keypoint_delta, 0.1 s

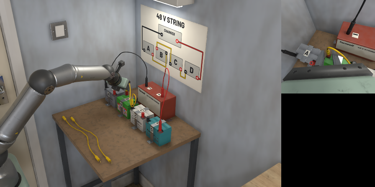R -84 793 1471, 36 71 61, 86 0 -50, 24. Camera 1722, 0 49 87, 100 1 0

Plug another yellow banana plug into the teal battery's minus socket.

R496496493499504497499503497
